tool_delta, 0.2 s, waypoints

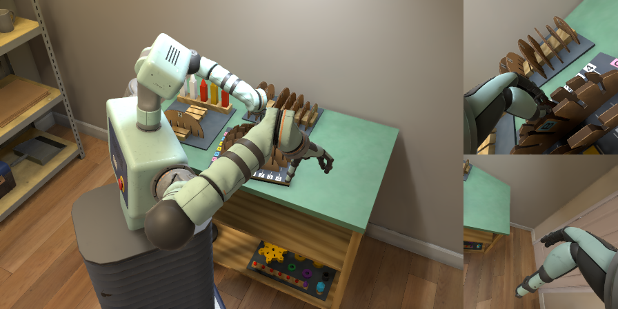R 175 717 734, 0 100 0, 92 0 40, 81, tips 13 -10 103, 18 89 104, 3 90 105. L 122 1091 1393, -1 100 -6, -28 -6 -96, 6, tips 13 -31 104, 17 -49 104, 4 -50 105. Base. Camera 1190, 0 67 74, 100 0 0

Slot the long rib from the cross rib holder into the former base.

R499499500500500500500 L500501499500500500504t500503500i500498500m500498500 B500500500
